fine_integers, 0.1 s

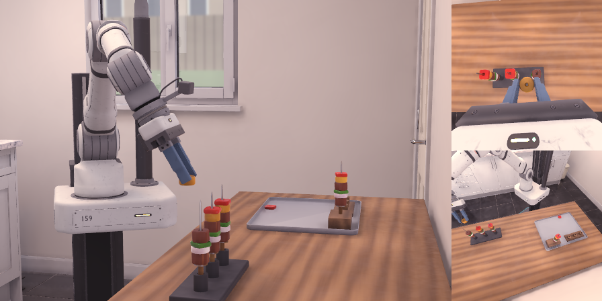R 763 129 233, 20 45 -87, 91 -42 -2, 32. Base. Camera 1973 -102 432, -96 25 -12, 25 97 0
76258,12859,23296,-23545,-14913,-6108,3160,0,0,0

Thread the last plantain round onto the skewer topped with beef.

78450,11287,22887,-23939,-14464,-6270,3060,28,2,1
